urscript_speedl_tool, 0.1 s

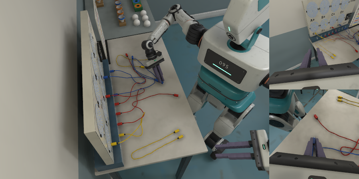R 98 1064 840, 32 82 -48, -83 0 -56, 12. L 266 780 251, -85 50 14, 17 0 99, 24. Base. Camera 1087, -6 81 59, 100 8 0

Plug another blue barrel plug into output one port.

speedl(in_tool([0.049, 0.014, -0.076, 0.00, 0.00, 0.00]), a=5) # right
rq_move(255) # right
speedl(in_tool([0.000, 0.000, 0.000, 0.00, 0.00, 0.00]), a=5) # left
rq_move(207) # left
set_base([0.000, 0.000, 0.00])
